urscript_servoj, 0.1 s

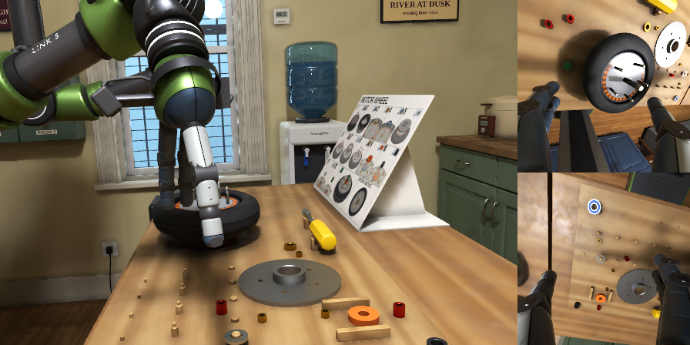R joints 13 -2 116 -34 -91 -129, 448 -368 169, 0 0 -100, -31 95 0, 126, tips 0 -75 146, 12 74 147, -12 74 147. L joints 0 -7 114 61 -92 108, 433 76 167, 6 -36 -93, 11 -92 37, 121, tips 0 70 147, 12 -68 148, -12 -69 148. Torso joints 777. Base. Camera 486 -800 284, 7 98 -18, 100 -8 -4
servoj([0.2256, -0.0277, 2.0318, -0.5847, -1.5927, -2.2474]) # right
rq_move(0) # right
set_thumb([0.000, -0.075, 0.146]) # right
set_index([0.012, 0.074, 0.147]) # right
set_middle([-0.012, 0.074, 0.147]) # right
servoj([0.0046, -0.1201, 1.9976, 1.0599, -1.6077, 1.8862]) # left
rq_move(9) # left
set_thumb([0.000, 0.070, 0.147]) # left
set_index([0.012, -0.068, 0.148]) # left
set_middle([-0.012, -0.069, 0.148]) # left
set_torso([0.777])
set_base([0.000, 0.000, 0.0000])

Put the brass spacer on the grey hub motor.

rq_move(0) # left
set_thumb([0.000, 0.075, 0.146]) # left
set_index([0.012, -0.074, 0.146]) # left
set_middle([-0.012, -0.074, 0.147]) # left
set_base([0.000, 0.000, 0.0003])
